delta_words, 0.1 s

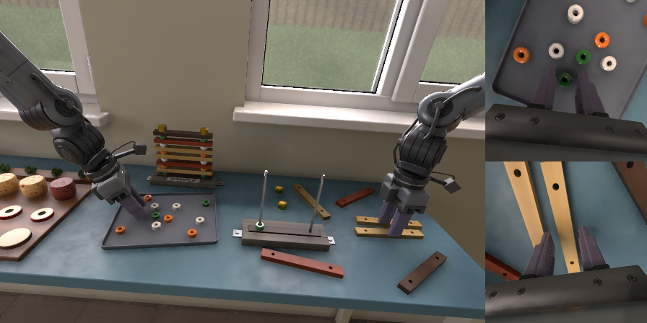R 392 397 488, 0 100 0, 1 0 -100, 36. L -233 403 509, 41 90 17, 39 0 -92, 30. Base. Camera 429, 3 45 89, 100 -6 0

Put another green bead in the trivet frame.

R right 0 L down 4 tipaway 0 B500500500
